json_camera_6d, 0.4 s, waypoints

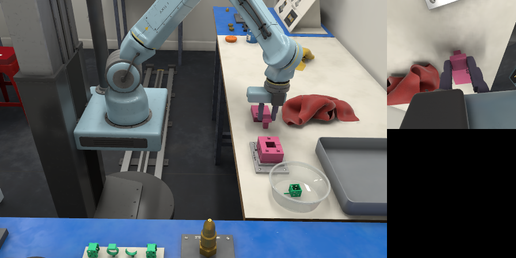R 228 -38 996, -2 82 57, -100 -2 0, 27. Camera 583, 2 -82 -58
{"arm": {"position": [0.228, -0.038, 0.996], "rotation": [-0.013, 0.567, -0.824, -1.000, -0.025, -0.001], "gripper": 0.027}}

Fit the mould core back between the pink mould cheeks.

{"arm": {"position": [0.219, -0.024, 0.878], "rotation": [-0.016, 0.566, -0.824, -0.999, -0.039, -0.007], "gripper": 0.023}}
